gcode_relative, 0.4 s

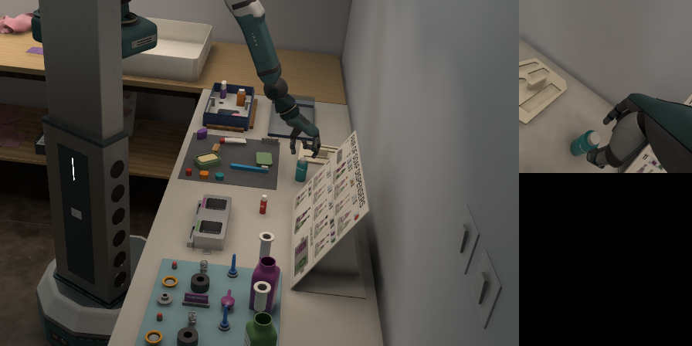R 264 -601 102, 0 0 -100, 30 -96 0, 33, tips 15 14 125, 15 80 126, 6 43 74. Base. Camera -1315 -1311 1026, 76 41 -51, 53 -84 10

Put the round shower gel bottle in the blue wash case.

G91 G1 X-0.3 Y-1.2 Z-19.8 A0.0 B0.0 C0.0 S32.9
